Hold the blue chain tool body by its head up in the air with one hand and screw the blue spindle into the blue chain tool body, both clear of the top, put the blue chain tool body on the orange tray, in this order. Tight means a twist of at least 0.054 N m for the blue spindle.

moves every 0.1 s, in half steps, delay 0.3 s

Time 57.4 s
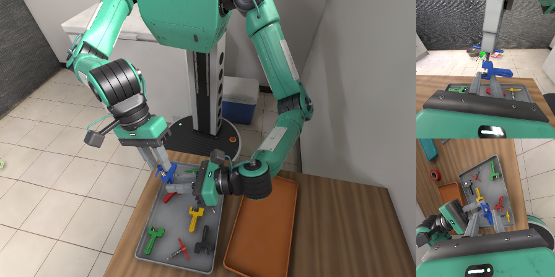C550 R468609321526593474411533531030e401588407 L470624319404527511518523596020e571625391

R493424505472498492500e471502507 L544512495508496476500
R498430498464500490500e471514511 L560512494513492466500
R501446496464500490500 L572514492516488459500
R502462498473500494500 L578516491517488455500e538452486
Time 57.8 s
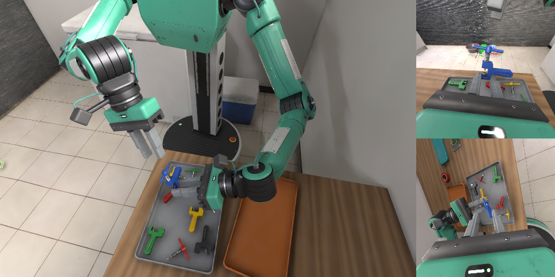C550 R466597322529589465412539527030e396586407 L474628318407534511518518597020e572624391

R500478498485500496500 L581514489515486455500
L581514489513484455500
L582514491511482456500
L580514491511480456500
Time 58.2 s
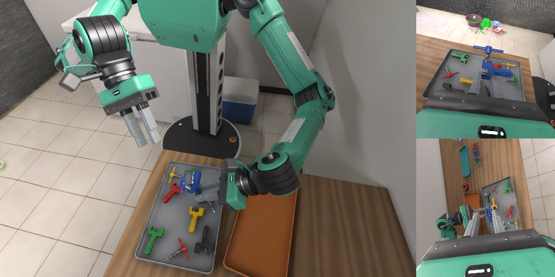C550 R466586321533577446414549517030e390589410 L490632315421561509513501599020e583613388

L582512491509478456500
L584510490507478456500
L584510490505478457500
L582510491503478457500
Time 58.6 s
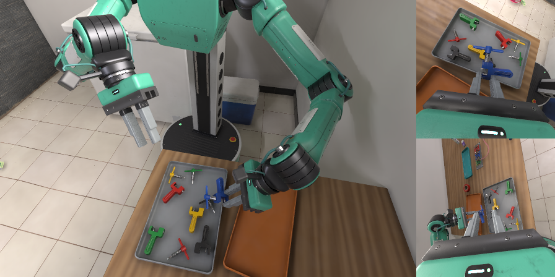C550 R466586321534577445415549516030e390589410 L508636313445583506496490599020e590603386

L580510491501476459500
L574508492500478462500
L562504494499482468500
L542500495498488478500
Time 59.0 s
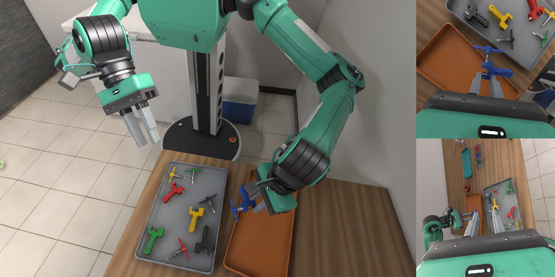C550 R466586321534577446415550516030e390589410 L527640310475597503476491597020e594595385

L524500500500492486500
hold
L500496502
hold
